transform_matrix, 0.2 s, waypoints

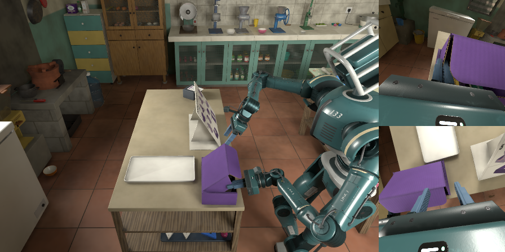R 504 -111 223, 46 -1 -89, 0 -100 2, 60. L 506 105 118, 96 -1 -27, -1 -100 -1, 2. Base. Camera 649 920 980, 3 -83 -55, -100 -3 -1
right matrix: 0.889 -0.002 0.457 0.504 0.006 -1.000 -0.015 -0.111 0.457 0.016 -0.889 0.223; gripper: 0.060
left matrix: 0.267 -0.008 0.964 0.506 -0.007 -1.000 -0.006 0.105 0.964 -0.005 -0.268 0.118; gripper: 0.002
base: 0.000 0.000 0.000

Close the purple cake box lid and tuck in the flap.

right matrix: 0.973 0.002 0.229 0.528 0.005 -1.000 -0.012 -0.071 0.229 0.013 -0.973 0.215
left matrix: 0.260 -0.005 0.966 0.507 -0.006 -1.000 -0.004 0.105 0.966 -0.005 -0.260 0.118; gripper: 0.000
